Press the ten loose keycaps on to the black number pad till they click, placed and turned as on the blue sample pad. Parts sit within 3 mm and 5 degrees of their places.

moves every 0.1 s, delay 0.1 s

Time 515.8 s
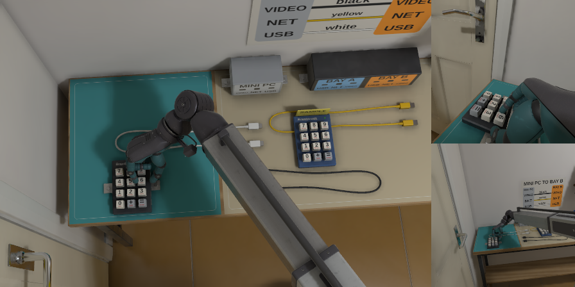C574 R459825325491584446401486493011t515526622i516566622m506536586r492531578l482532570e504783337

Ri498514501
R498499500l500501501
R498498500i498515501
R498496501500500500500
R497495501500500495500i498516500
R497494501501500489500
R497494501501500486500i499514500
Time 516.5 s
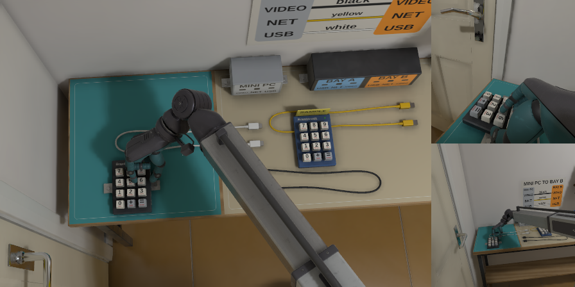C574 R458823325501585447400497493018t515526622i514581623m506537587r492531578l482532570e501780337

R498495502501500486500i501494500
R499496504501500486500i501489500
R500496504501500487500i501489500
R500498502501500493500
hold
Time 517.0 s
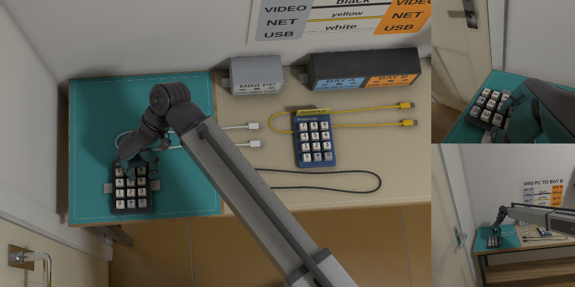C574 R458821327518583448402517494013t515525622i515570623m506537587r492531578l482532570e492773338

R501499501t500501500
hold
R502499500
R509499498
R515499497
R511502498
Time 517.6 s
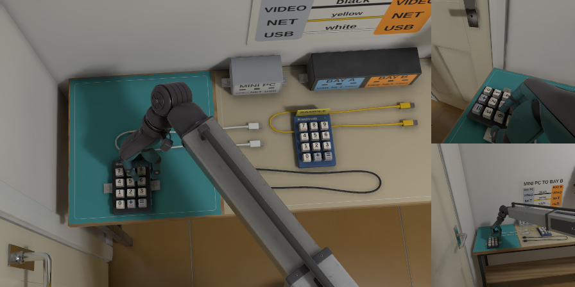C574 R462821326518584448402517494012t515526622i515569623m506537587r492531578l482532570e496773337

R504505499
R502508499500499499500
R502510499
R502510499500500499500
Ri499502500
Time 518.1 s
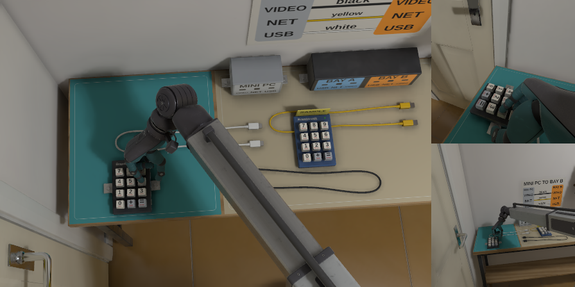C574 R462822326517584448401516494011t515526622i516567623m506537587r492531578l482532570e496774337

R503509498i498503500
hold
R502507498
R502496499i498503500
R502484500500500498500t500496500i498508501
R501478505500503500500t500493500i499509501
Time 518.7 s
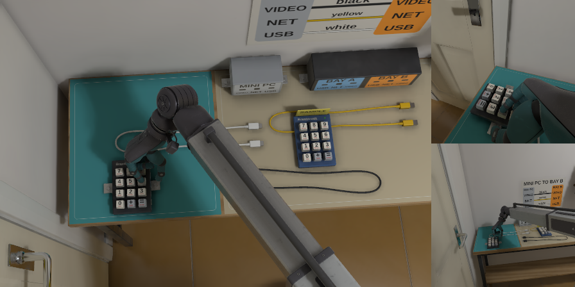C574 R463819325518584448402517494013t515525622i515571623m506537587r492531578l482532570e497771336

R501479512500507503500t500492500i500507500
R501481519500511504500i501503500
R501484522500513505500
R500488523500514506500
R501490523500514506500
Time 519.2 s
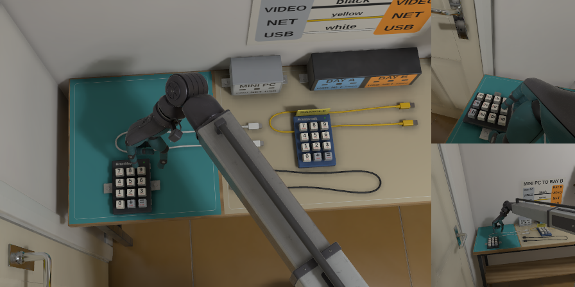C574 R462810334502584447401510512024t515518622i515577623m506537587r492531578l482532570e504765340

R501493522501514506500
R501495521502513505500
R501498517501510504500
R501500512501508503500
hold
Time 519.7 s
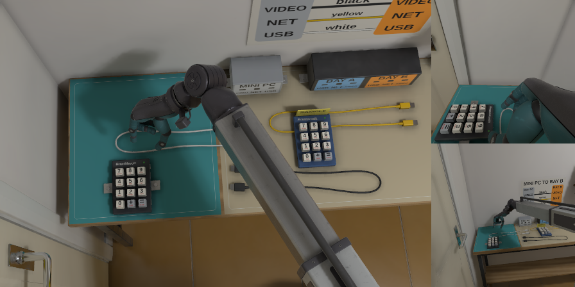C574 R462808345483585450406501534024t515518622i515578623m506537587r492531578l482532570e511765342

hold
hold
hold
hold
R501499501
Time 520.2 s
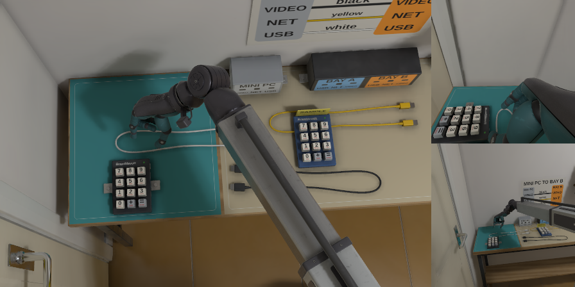C574 R462808345481585450407500536024t515518622i515578623m506537587r492531578l482532570e512765342

hold
hold
hold
hold
hold
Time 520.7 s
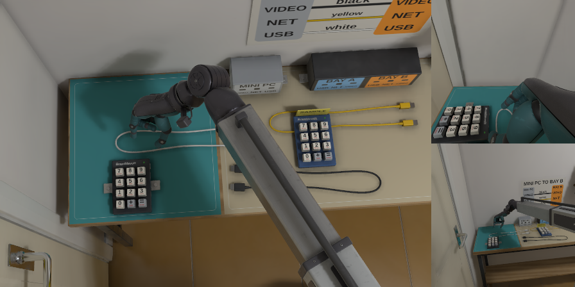C574 R462808345481585451407500536024t515518622i515578623m506537587r492531578l482532570e512765342

done
